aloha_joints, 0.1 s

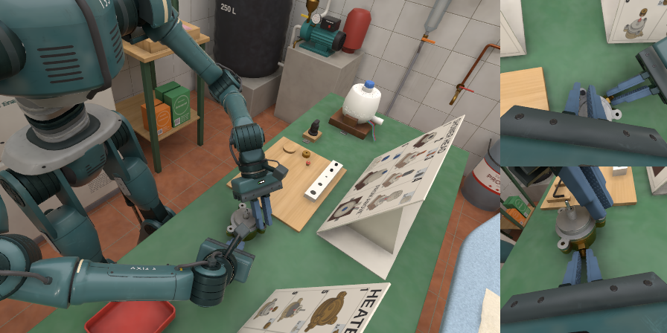R joints 49 23 -67 63 -71 59 -83, 495 -10 18, -11 79 -60, 99 13 0, 11. L joints 38 25 -54 97 -146 68 21, 529 57 59, 47 -30 -83, -54 -84 0, 14. Torso joints 454. Base. Camera 640 -383 652, -26 68 -68, 88 46 12
[0.671, 0.443, -0.944, 1.693, -2.556, 1.189, 0.369, 0.13, 0.847, 0.402, -1.165, 1.102, -1.244, 1.037, -1.448, 0.10, 0.454, 0.000, 0.000, 0.000]

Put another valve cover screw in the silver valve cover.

[0.690, 0.453, -0.932, 1.720, -2.534, 1.223, 0.371, 0.20, 0.847, 0.402, -1.165, 1.102, -1.244, 1.037, -1.448, 0.00, 0.454, 0.000, 0.000, 0.000]
